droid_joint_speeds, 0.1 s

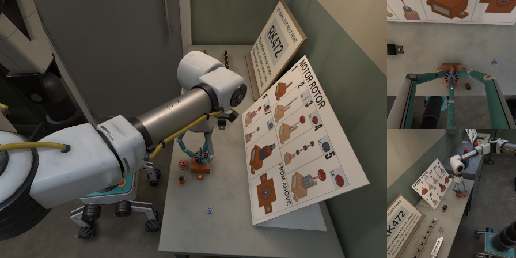R joints 69 56 -79 95 -103 84 -13, 504 -267 62, 0 -1 -100, -62 -78 1, 33, tips 0 -22 199, 20 11 199, -20 11 199. Torso joints 443. Base. Camera 463 -639 610, 4 66 -75, 100 -9 -3

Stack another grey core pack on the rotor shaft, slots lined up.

[0.02, 0.00, 0.01, 0.00, 0.02, 0.03, -0.01, 0.90, 0.000, -0.059, 0.024, 0.070, 0.044, 0.020, -0.061, 0.043, 0.020, 0.000, 0.000, 0.000, 0.00]
